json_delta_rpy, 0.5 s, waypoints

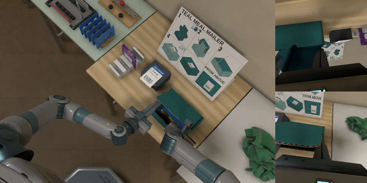R 645 -133 138, 55 0 -83, -2 -100 -2, 2. L 647 57 119, 95 1 -32, -1 100 -2, 2. Base. Camera 291 -187 1333, 25 27 -93, 71 -70 -1

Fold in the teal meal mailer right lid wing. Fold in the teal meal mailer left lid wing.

{"right": {"position": {"x": -1.3, "y": -1.4, "z": -4.1}, "rotation": {"roll": 0.1, "pitch": 1.1, "yaw": 0.3}, "grip": 0.00}, "left": {"position": {"x": 0.3, "y": -0.7, "z": -0.3}, "rotation": {"roll": 0.3, "pitch": 0.6, "yaw": -0.1}, "grip": 0.00}, "base": {"forward": 0.0, "left": 0.4, "turn_left": 0.0}}
